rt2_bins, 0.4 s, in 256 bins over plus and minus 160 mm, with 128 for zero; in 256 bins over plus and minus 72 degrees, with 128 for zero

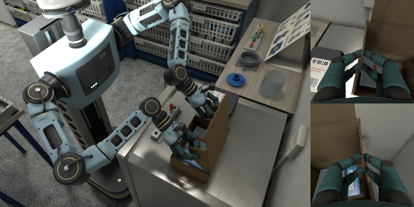R 594 -94 143, 83 -10 -54, -14 -99 -4, 0, tips 19 -8 128, 19 7 131, -19 10 130, -19 -4 129. L 591 101 148, 74 11 -66, 17 -98 4, 0, tips 19 9 128, 19 -6 130, -19 -10 129, -19 4 129. Base. Camera 701 -459 855, -37 53 -76, 85 52 -5

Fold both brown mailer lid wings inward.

0 121 131 123 131 113 125 255 128 128 128 128 127 128 128 129 128 128 128 128 120 128 120 129 115 125 254 128 128 128 128 128 128 128 128 129 128 127 127 128 128 128
